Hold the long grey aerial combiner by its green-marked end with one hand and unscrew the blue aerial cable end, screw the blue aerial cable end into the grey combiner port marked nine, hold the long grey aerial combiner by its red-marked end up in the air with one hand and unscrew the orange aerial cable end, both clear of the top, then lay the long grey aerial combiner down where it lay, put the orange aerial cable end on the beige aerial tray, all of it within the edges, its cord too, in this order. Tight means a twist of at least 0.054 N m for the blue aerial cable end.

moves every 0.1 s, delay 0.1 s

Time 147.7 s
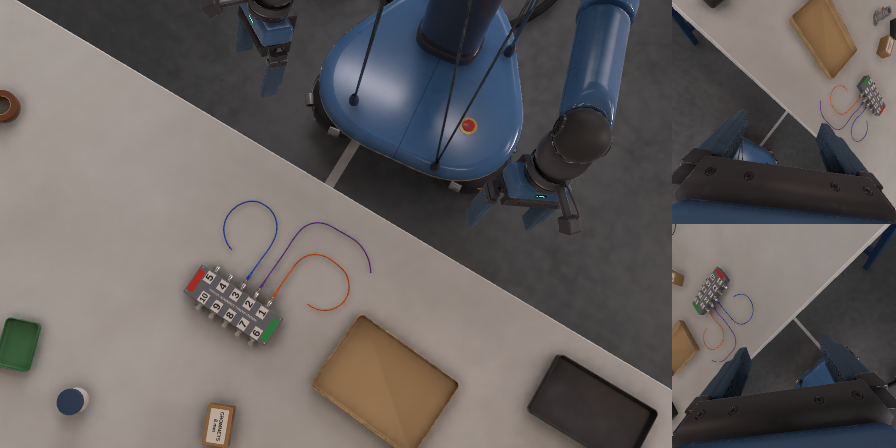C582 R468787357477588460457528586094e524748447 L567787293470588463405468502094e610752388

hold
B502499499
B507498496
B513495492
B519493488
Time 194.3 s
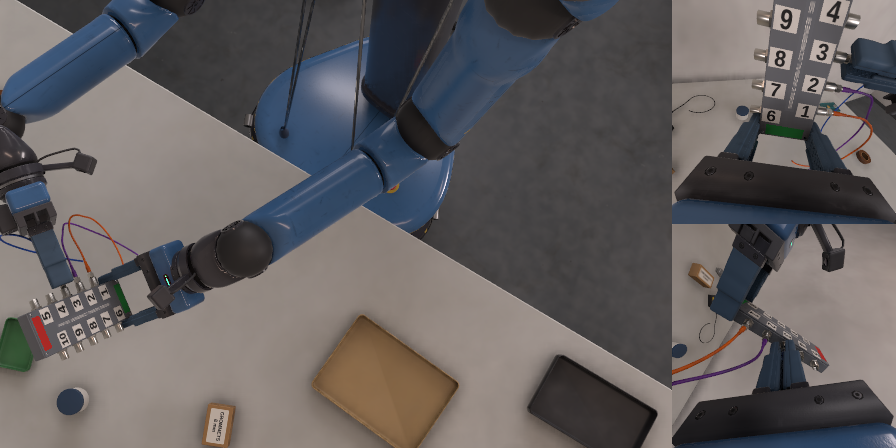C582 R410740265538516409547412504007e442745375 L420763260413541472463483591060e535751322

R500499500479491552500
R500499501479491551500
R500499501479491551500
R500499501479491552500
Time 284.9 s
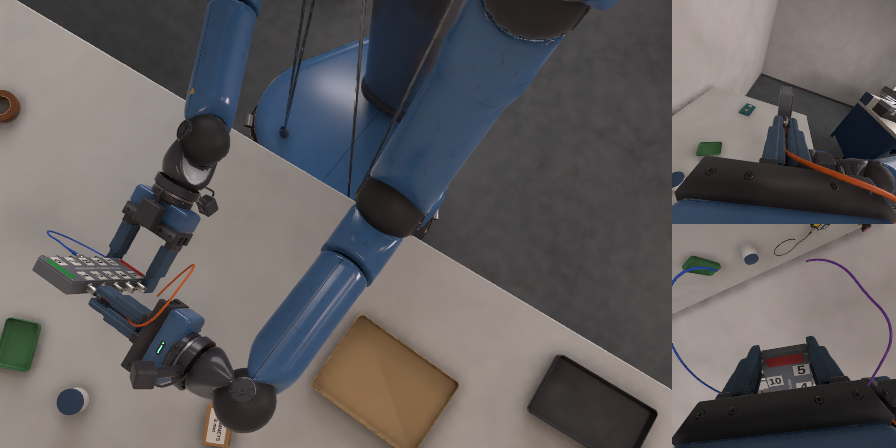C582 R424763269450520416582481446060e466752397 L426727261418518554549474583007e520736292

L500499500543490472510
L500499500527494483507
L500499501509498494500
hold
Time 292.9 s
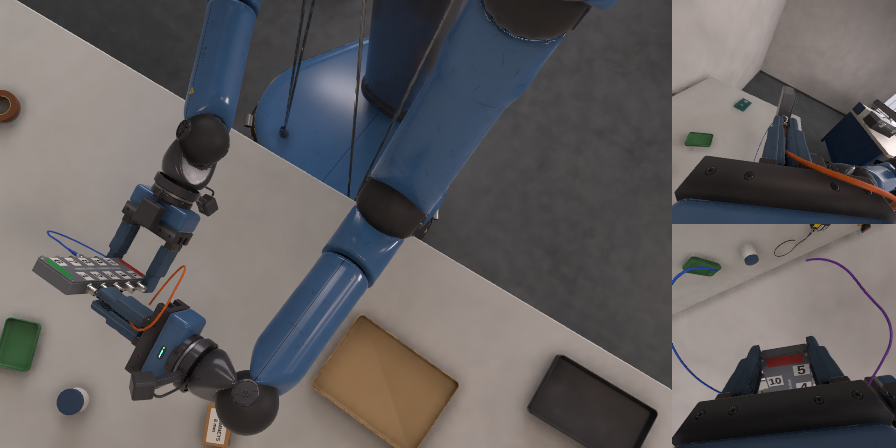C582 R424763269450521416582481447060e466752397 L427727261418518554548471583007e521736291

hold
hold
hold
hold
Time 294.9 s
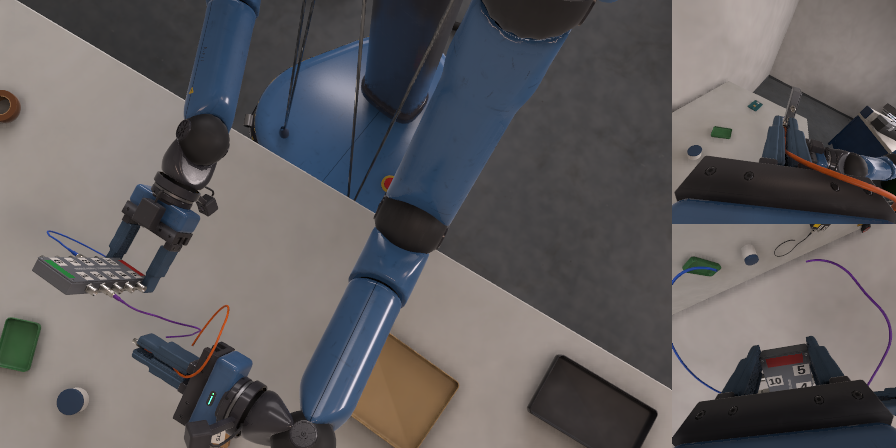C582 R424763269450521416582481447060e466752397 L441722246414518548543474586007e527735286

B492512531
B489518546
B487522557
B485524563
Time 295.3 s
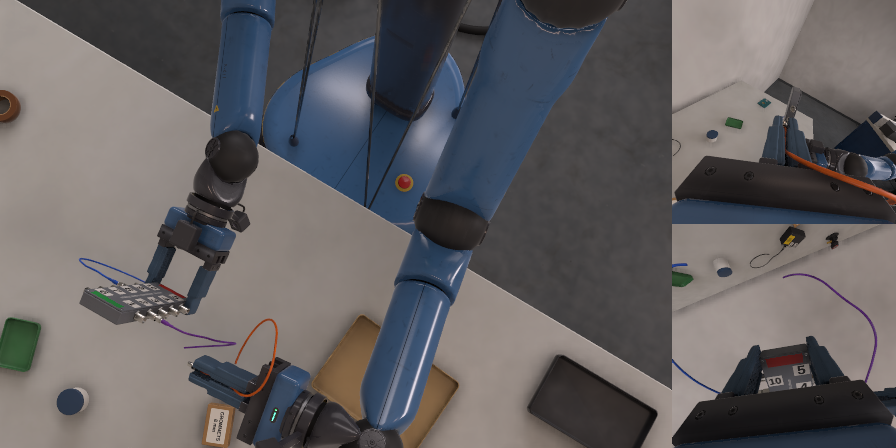C582 R444763258460521411588481456060e471752391 L464722237409518538533473591007e541735286

B484525565
B484524563
B486521555
B490516544
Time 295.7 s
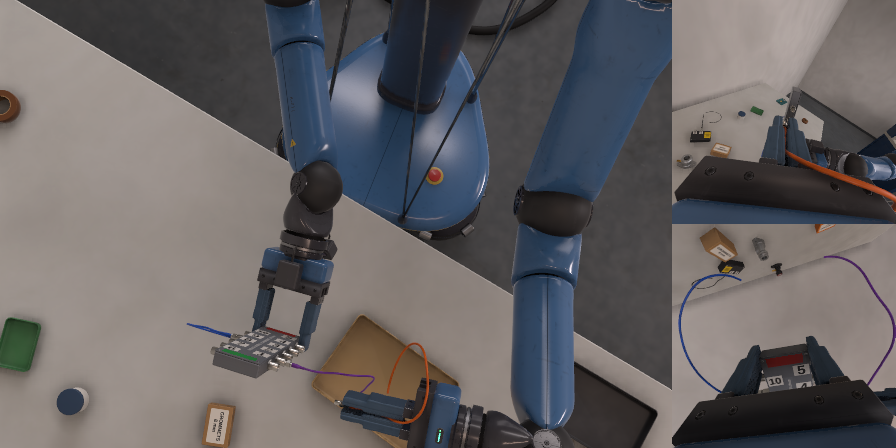C582 R480763245476521405594482472060e484752380 L503722227404518522516473595007e573735291

B494510529
B497504513
hold
hold
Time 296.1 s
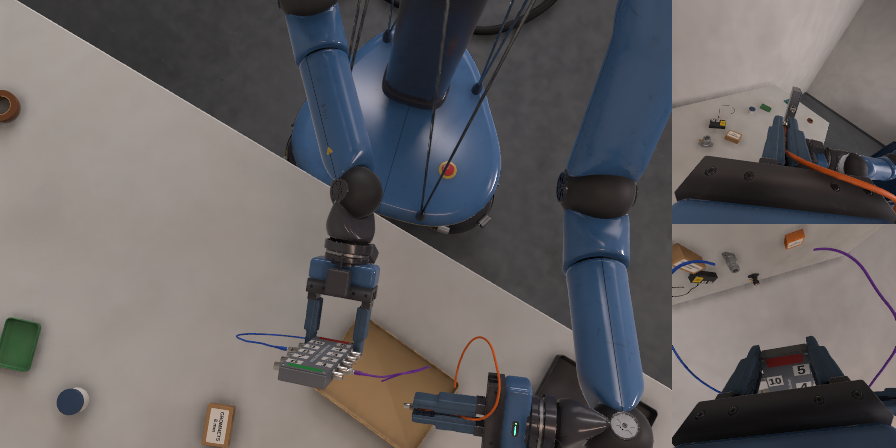C582 R500763241485521403596482481060e490752376 L525722227402518512507474596007e587735295

hold
hold
hold
hold
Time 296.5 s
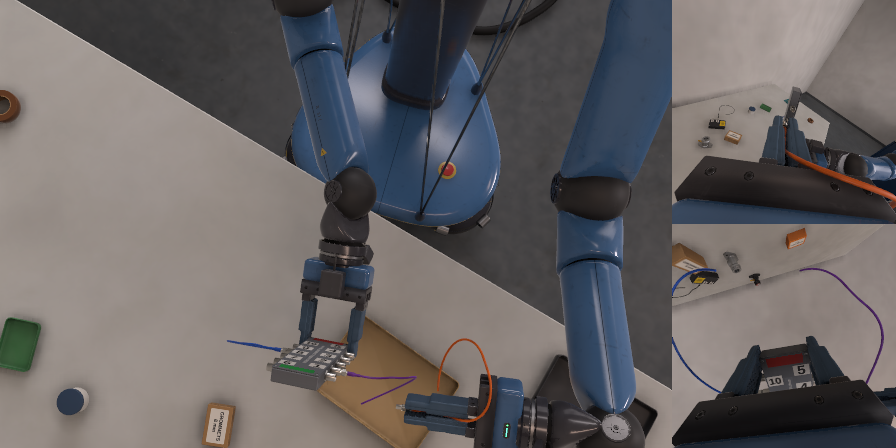C582 R498763241485521403596481481060e490752376 L522722226402518512507473596007e587735295

hold
hold
hold
R499500500500500500500
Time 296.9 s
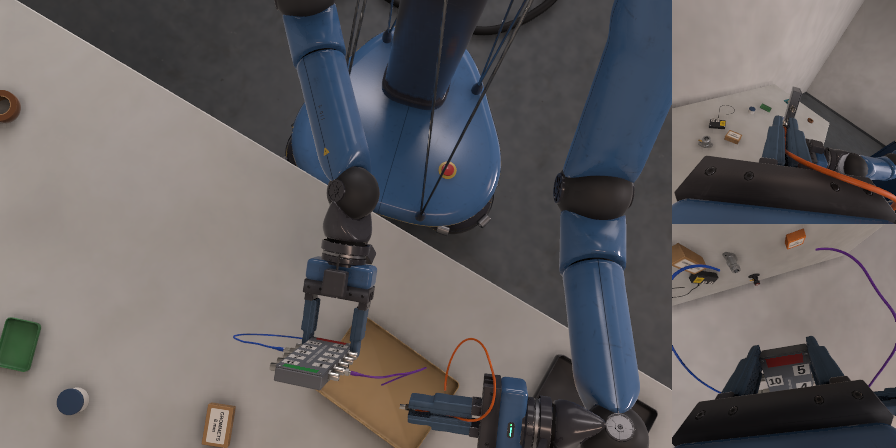C582 R499763241485521403596481481060e490752376 L523722226402518512507474596007e587735295

R501499501
hold
hold
hold
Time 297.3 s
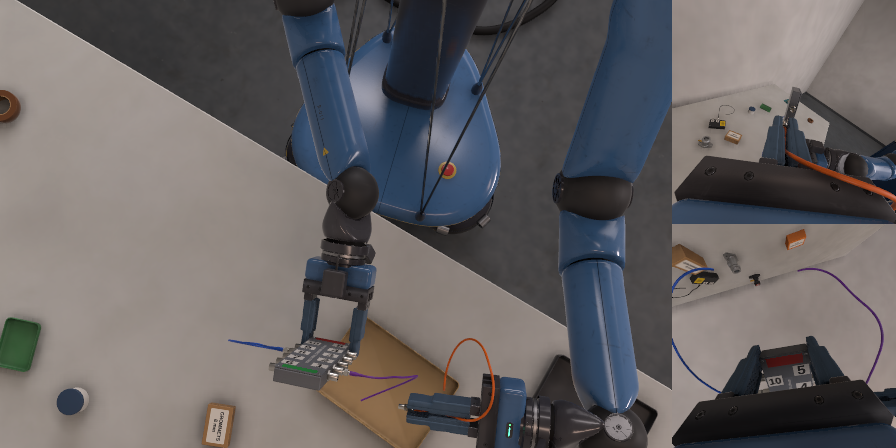C582 R499763241485521403596481481060e490752376 L523722226402518512507474596007e587735295

hold
R499499500
hold
hold
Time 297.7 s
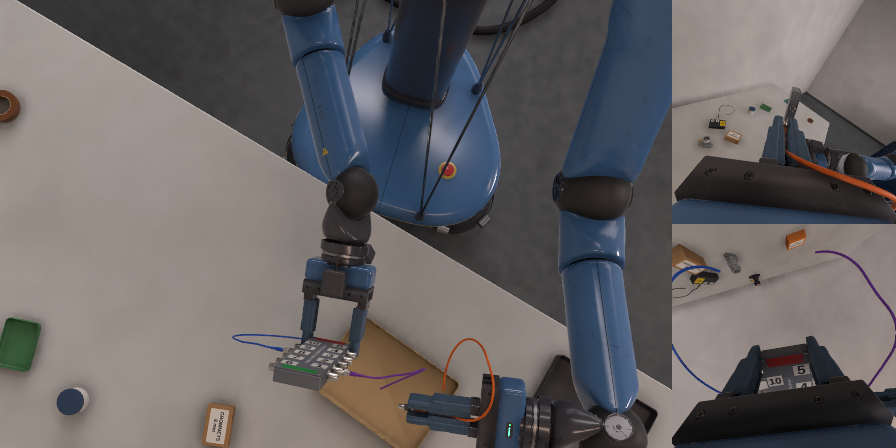C582 R499763241485521403596481481060e490752376 L523722226402518512507473596007e587735295

hold
hold
hold
hold
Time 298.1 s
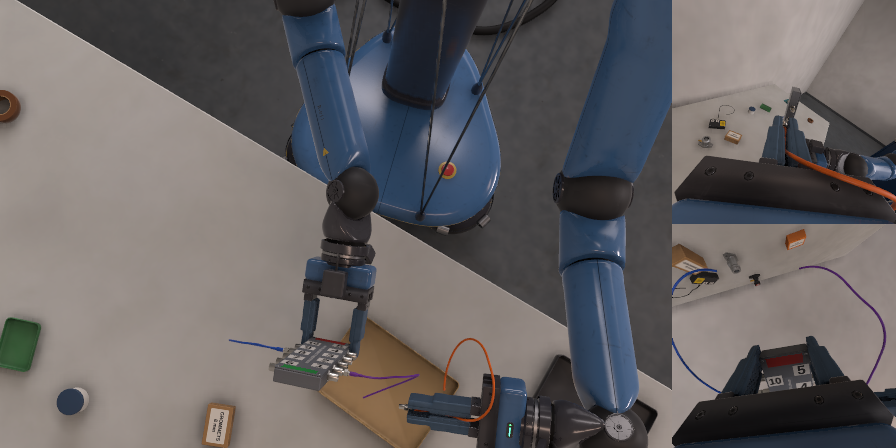C582 R499763241485521403596481481060e490752376 L523722226402518512507474596007e587735295

hold
hold
hold
hold
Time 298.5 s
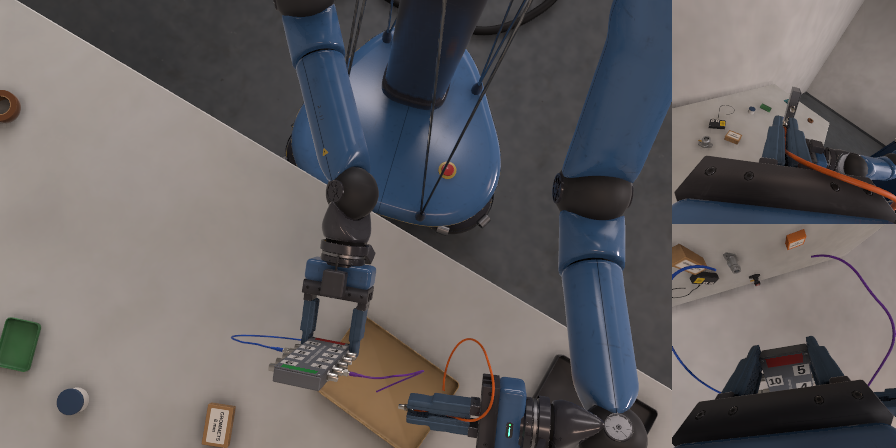C582 R499763241485521403596481481060e490752376 L523722226402518512507473596007e587735295

hold
hold
hold
hold
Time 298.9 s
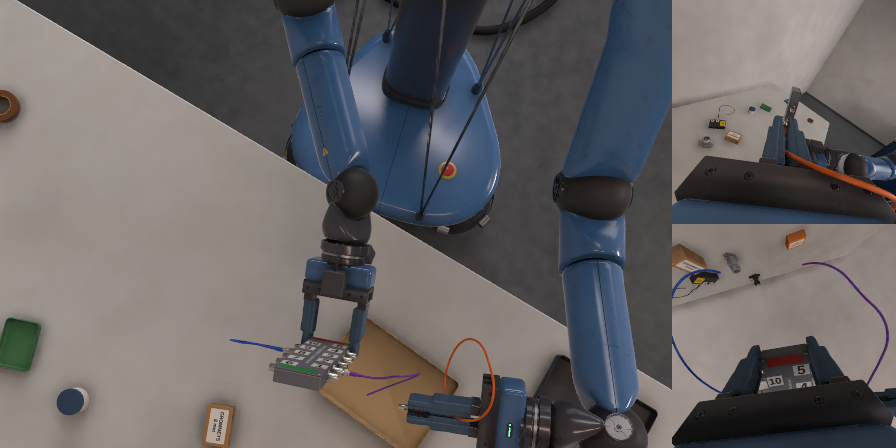C582 R499763241485521403596481481060e490752376 L523722226402518512507474596007e587735295

hold
hold
hold
hold
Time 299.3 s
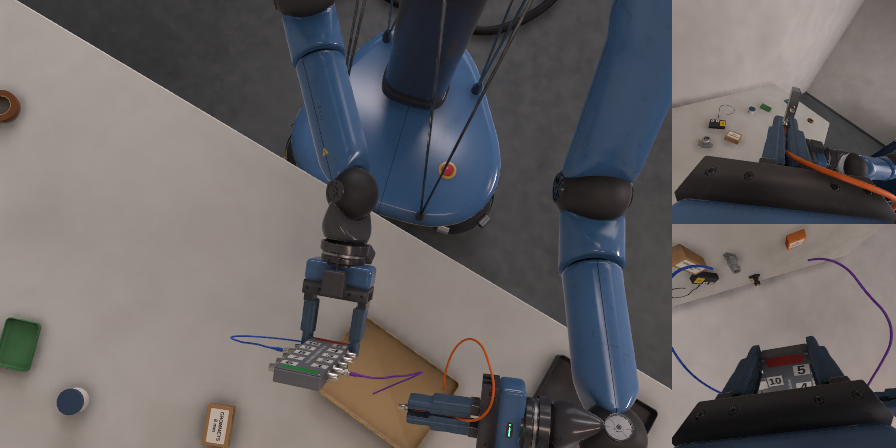C582 R499763241485521403596481481060e490752376 L523722226402518512507473596007e587735295

hold
hold
R499500502500500503500 L501501500500499499500
R496500503501500507500 L501503498500498498500
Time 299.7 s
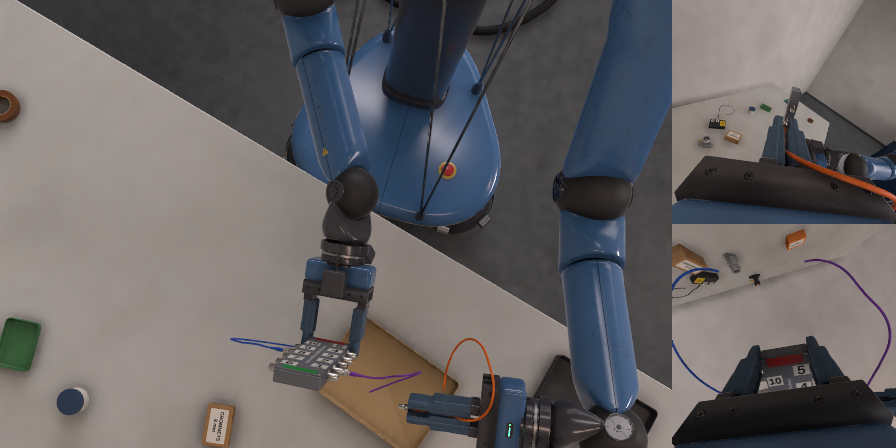C582 R499763241485521403596482481060e490752376 L523722226402518512507473596007e587735295

R493501504503501513500 L502505496499497496500
R490501506505501518500 L503508495499496494500
R487501508507501523500 L504511493499494492500
R484501509509502528500 L504513490498492490500
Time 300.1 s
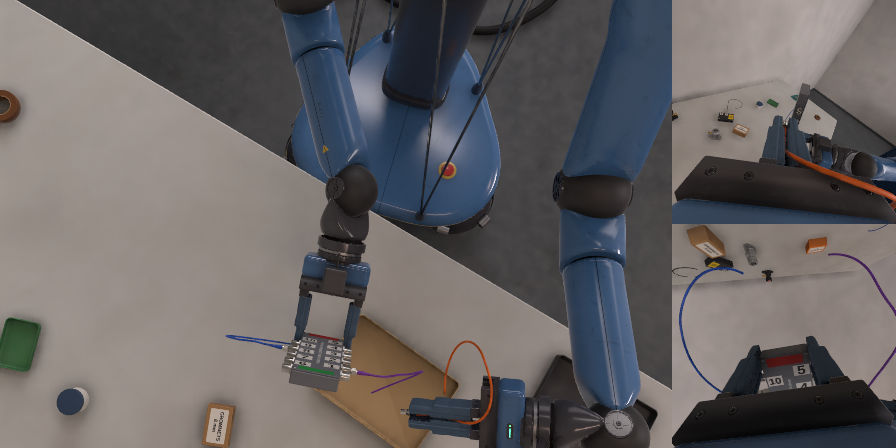C582 R495764243480523405598506480060e489753377 L524726224404525507500474597007e587735296

R484498510510502530500 L504514490498491490500
R484495511511501530500 L505516490499491490500
R484493512512501529500 L505517490499491489500
R485491512512501529500 L504518490499491489500
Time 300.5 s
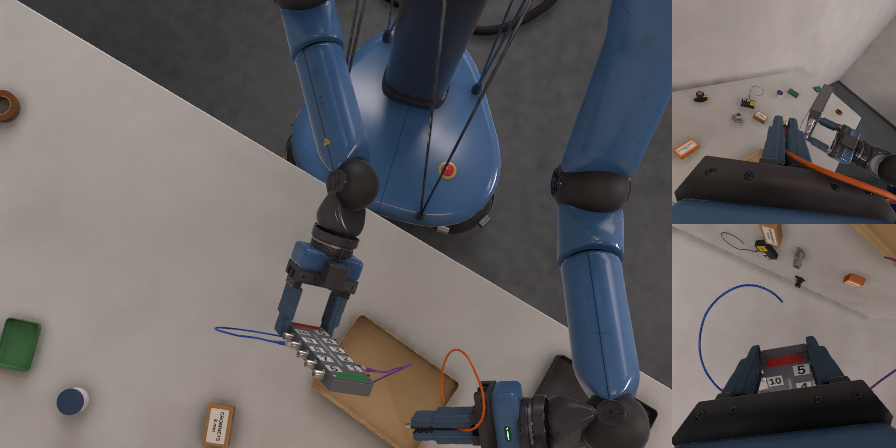C582 R488764248466527410584552484060e489753378 L526733219409540493483478596007e587737298

R487488512513501529500 L503519490499491489500
R488485513515500528500 L502521491499490488500
R489483514516500527500 L501523493499490488500
R491483516517500526500 L500524495498490488500
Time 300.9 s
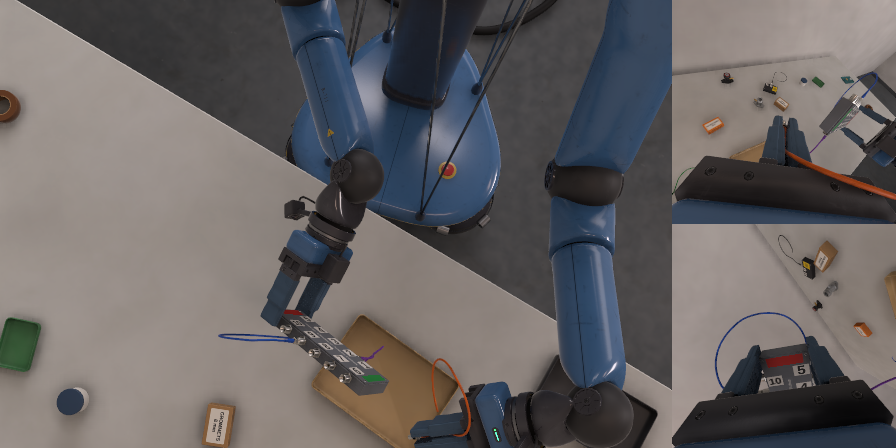C582 R482758253454529416552585501060e489753379 L527742215419556480466483592007e585738300

R494482517519498524500 L499525497498490487500
R497481518521497522500 L498527499497491486500
R502483520523496520500 L497528503496492486500
R506485521524494517500 L496529506496492486500
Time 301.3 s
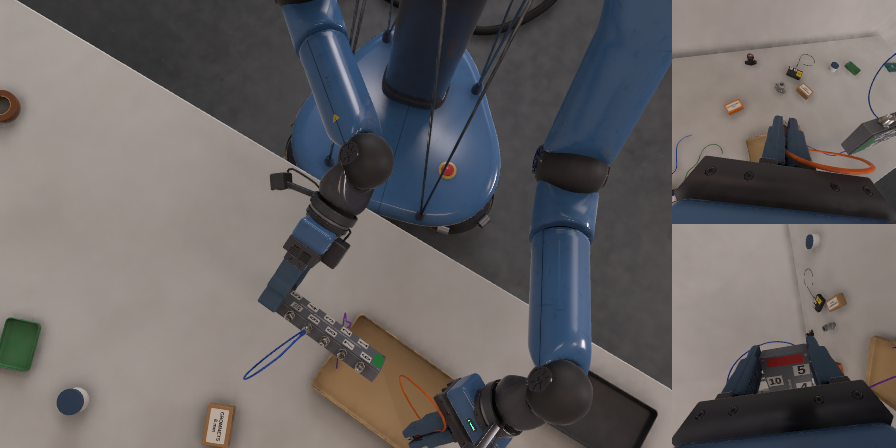C582 R479751261445536425517593532060e489753379 L527754214436569467451495587007e582741305

R511487522525491514500 L496528510495493486500
R516491524526488511500 L496527514495494486500
R520496524526486509500 L496525516494495486500
R521500522524486506500 L497521517493497487500
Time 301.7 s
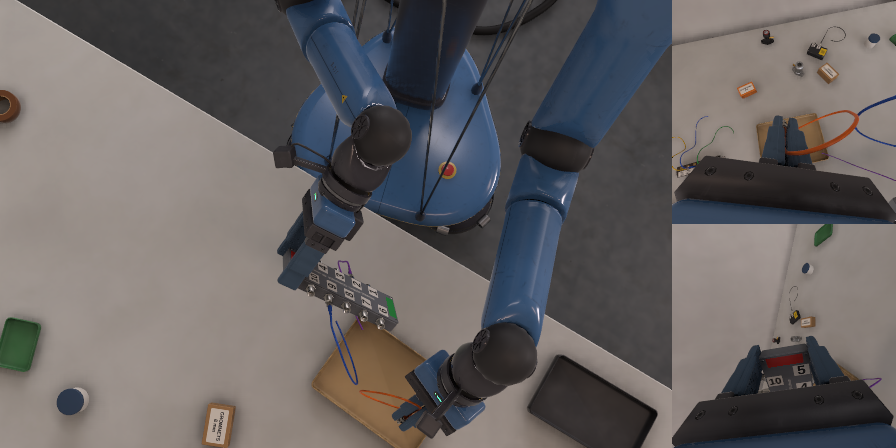C582 R484747270446550433492577564060e490753377 L525765217453578458444511582007e579745314

R516507516520487504500 L498516516494498489500
R510514508516488502500 L499511513495499491500
R500522498511491501500 L500507509497500494500
R492528489507495500500 L500503505498500497500
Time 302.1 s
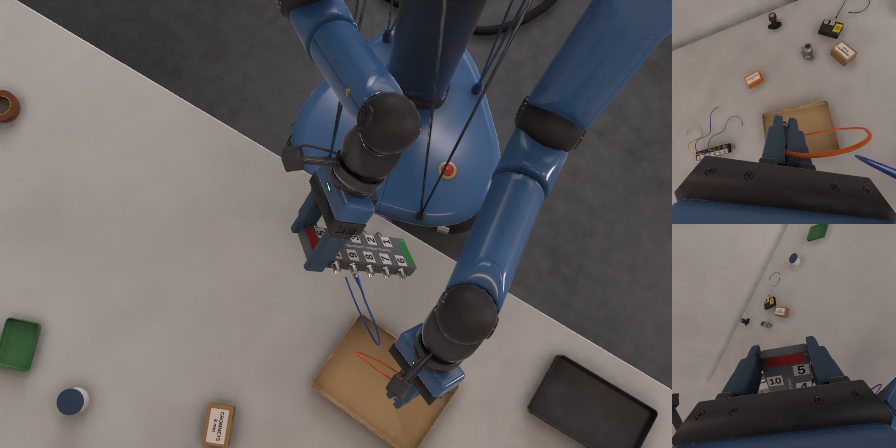C582 R491751277455568442470549582060e491752375 L524773225470580448445529578007e578748322

R485533483504497500500 L500501503
R482535480
R480536480501499499500
R478536480502500499500 L500500500
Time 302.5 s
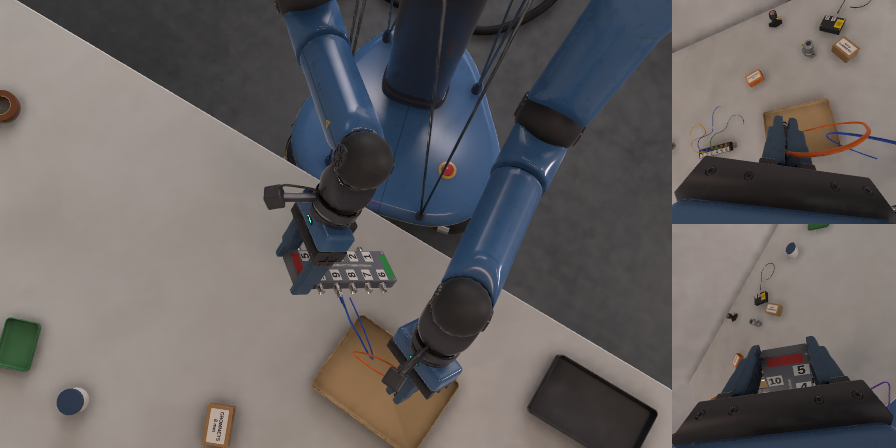C582 R484767270456571445466544583060e490752375 L524774226471580447445531577007e578748324

R476535480502502499500
R475533480503503499500
R474532480505504499500
R472532481505506499500
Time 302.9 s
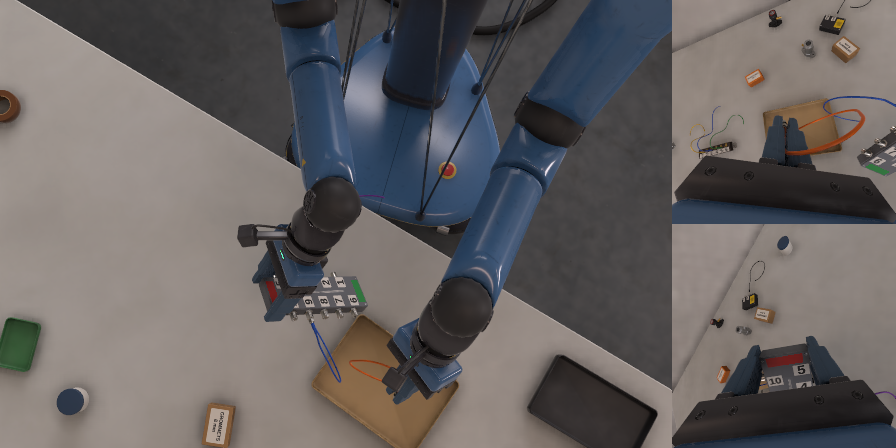C582 R472783260455574450469540586060e490752370 L524774226471580447445531578007e578748324

R471531483505508498500
R471528487506509498500
R470526492507512496500
R470524498508515495500
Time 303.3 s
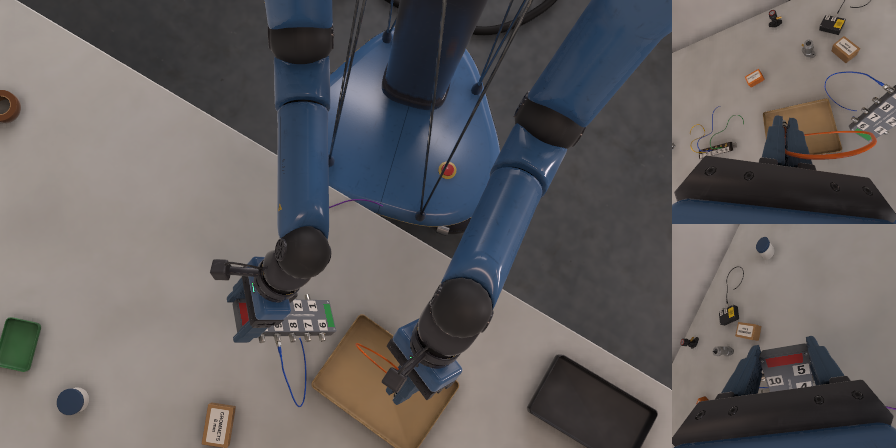C582 R459797253450578463481531593060e489750357 L524774226471580447445531578007e578748324

R471521505508518493500
R472519510507521492500
R474519515507521490500
R478519519506520488500
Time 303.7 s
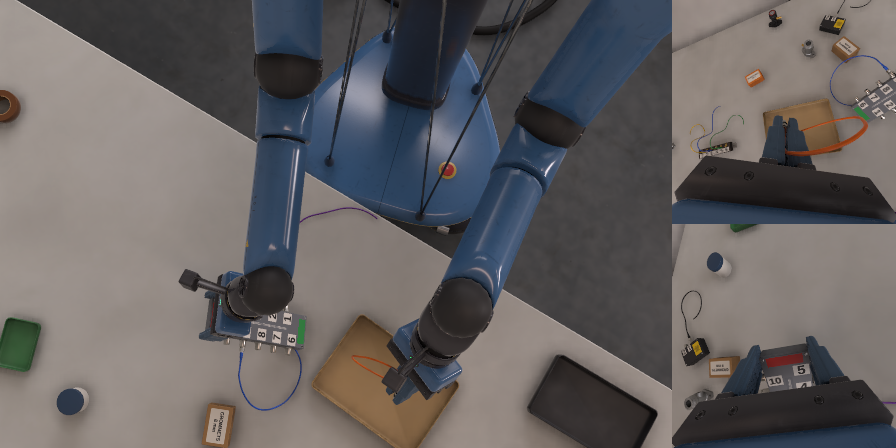C582 R447806255450586485508522597060e485745343 L524774226471580447445531578007e578748324

R482520521504519486500
R486522521503517485500
R490523521501514484500
R493524519499512483500
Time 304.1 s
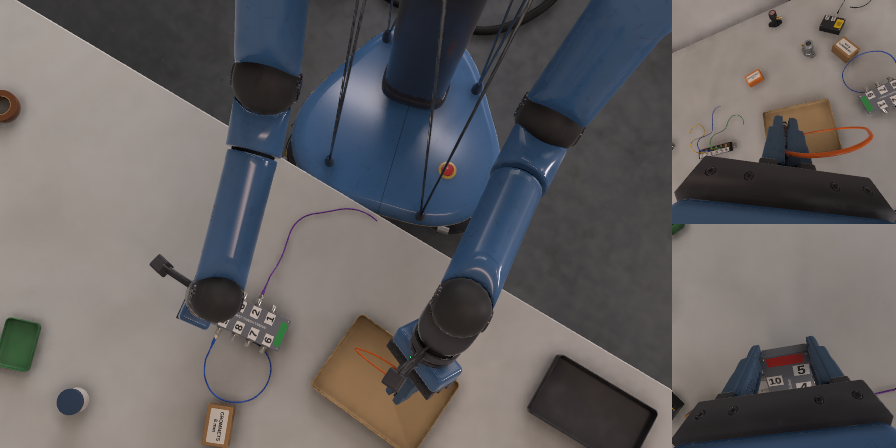C582 R438818265471595505541508591060e477741337 L524774226471580448445531578007e578748324

R495523516497509484500
R497521512496507487500
R499517508496505489500
R499513505496503493500
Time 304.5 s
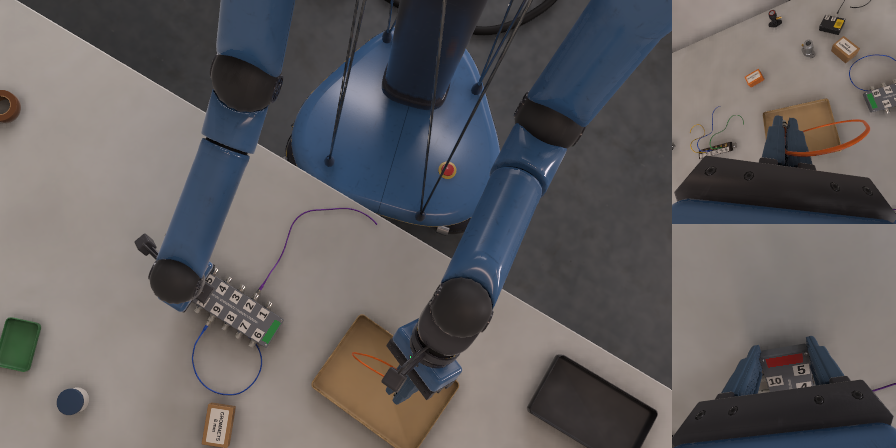C582 R436828272494600503554500584060e471740338 L524774226471580448445531578007e578748324

R500507503497501496500
R500503502499501498518
R501501500500500499500
R500500500
